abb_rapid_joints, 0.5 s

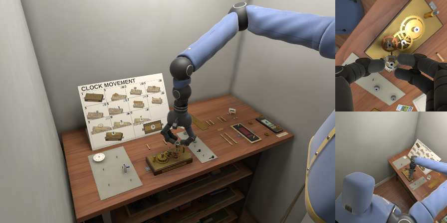R joints 92 32 -113 114 -69 -7 161, 649 -118 962, 0 0 -100, 99 15 0, 18, tips 0 -23 159, 15 20 160, -15 17 160. Torso joints 865. Base. Camera 293 613 1630, 42 -74 -53, -86 -52 4
MoveAbsJ [92.3,32.2,-112.7,113.6,-69.5,-6.9,161.0], vmax, fine, tool0;
g_MoveTo 18.4;
Set_thumb [0.0,-22.5,158.5];
Set_index [15.2,19.8,159.8];
Set_middle [-15.2,16.9,159.9];
Set_torso [864.9];
Set_base [0.0,0.0,0.0];

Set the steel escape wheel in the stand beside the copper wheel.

MoveAbsJ [91.9,32.2,-112.8,113.4,-69.3,-7.2,160.7], vmax, fine, tool0;
g_MoveTo 14.9;
Set_thumb [0.0,-20.2,157.5];
Set_index [15.2,18.6,158.8];
Set_middle [-15.2,15.7,158.9];
Set_base [0.1,0.0,0.0];
